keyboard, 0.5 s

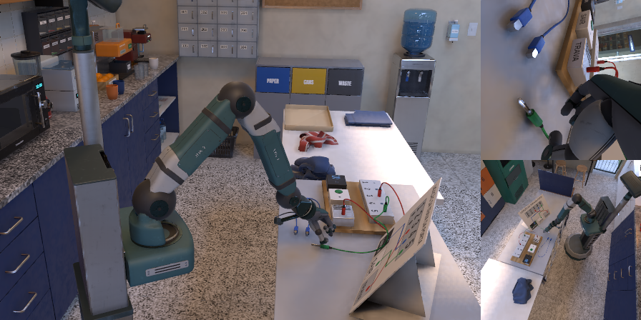R 299 819 1329, 50 82 -29, 50 0 87, 16, tips 17 25 106, 17 69 108, 7 43 74. Base. Camera 855, 0 38 93, 100 -1 0

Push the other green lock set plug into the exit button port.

> a3 f28 x1
